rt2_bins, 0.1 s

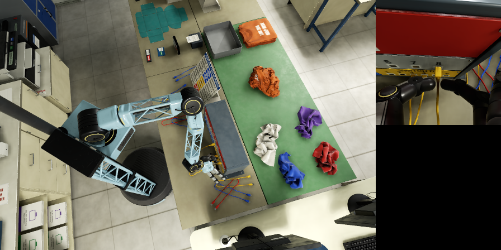R 301 -616 115, 44 -52 -73, -74 -67 3, 8, tips 0 -18 157, 30 121 161, 0 14 160, -30 126 155. Camera -26 -639 1659, 30 22 -93, 48 -88 -5

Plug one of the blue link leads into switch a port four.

0 129 142 132 127 129 126 222 128 127 128 128 128 128 128 129 128 128 127 129
